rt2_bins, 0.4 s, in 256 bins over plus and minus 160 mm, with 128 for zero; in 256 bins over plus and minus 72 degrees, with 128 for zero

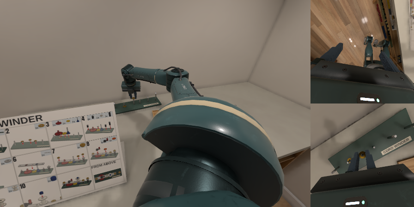R 488 -649 79, 14 -27 -95, -90 -43 -1, 20. L 306 294 338, 0 0 -100, 0 -100 0, 110. Base. Head -66 34. Camera 66 -80 493, 34 -75 -56, -91 -41 0

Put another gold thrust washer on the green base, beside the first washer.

0 128 129 122 128 128 128 231 128 128 128 128 128 128 0 128 128 128 128 128
